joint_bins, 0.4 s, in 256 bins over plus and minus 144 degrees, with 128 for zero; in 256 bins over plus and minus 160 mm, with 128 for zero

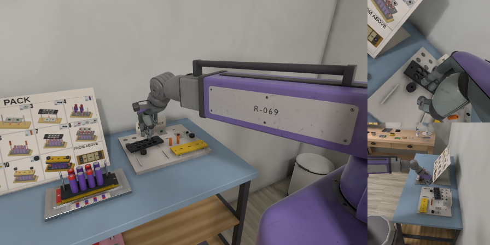R joints -16 85 50 -9 -49 15, 667 173 944, 0 0 -100, 100 9 0, 19, tips 15 30 122, 24 65 123, 6 65 123, -8 31 78, -18 32 69. Torso joints 691. Base. Camera -9 408 1317, 79 -45 -42, -50 -87 0

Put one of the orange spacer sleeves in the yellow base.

137 126 146 137 130 113 54 128 128 128 128 128 128 128 128 128 128 128 128 128 128 128 128 128 128 128
